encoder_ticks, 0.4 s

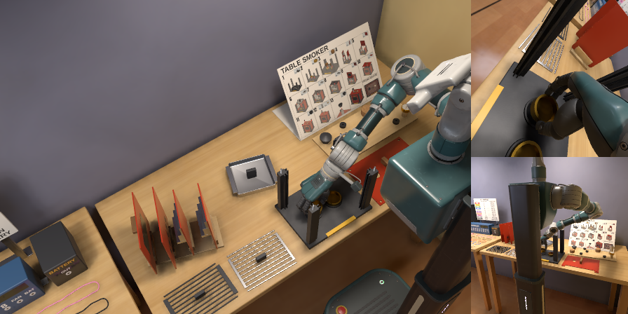R joints 74 19 -118 112 41 -33 33, 324 135 62, 0 0 -100, 10 99 0, 49, tips 15 15 125, 24 79 125, 6 78 125, -10 43 56, -22 42 51. Torso joints 790. Base. Camera -282 690 1477, 53 -26 -81, -54 -84 -9
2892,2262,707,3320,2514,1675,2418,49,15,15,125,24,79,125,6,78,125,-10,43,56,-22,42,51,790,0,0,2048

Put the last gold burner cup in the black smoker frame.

2887,2259,697,3311,2499,1685,2428,34,16,33,122,22,69,124,6,69,123,-10,43,56,-22,42,51,790,0,0,2048
